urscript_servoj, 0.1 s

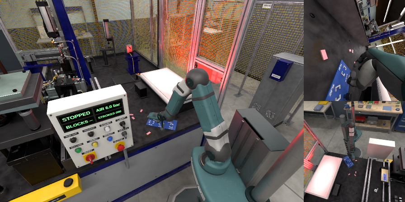R joints 58 26 134 -34 -35, 323 -431 80, -11 -48 -87, 85 -50 17, 7, tips 17 31 106, 18 63 108, 6 43 74. Torso joints 646. Base. Camera 387 414 871, -5 -81 -58, -100 7 -1
servoj([1.0108, 0.4466, 2.3425, -0.5857, -0.6078])
rq_move(236)
set_thumb([0.017, 0.031, 0.106])
set_index([0.018, 0.063, 0.108])
set_middle([0.006, 0.043, 0.074])
set_torso([0.646])
set_base([0.000, 0.000, 0.0000])

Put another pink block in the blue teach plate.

servoj([1.0142, 0.4438, 2.3458, -0.5874, -0.6086])
set_thumb([0.017, 0.031, 0.107])
set_index([0.018, 0.062, 0.108])
set_middle([0.006, 0.044, 0.074])
set_base([0.028, 0.000, 0.0014])
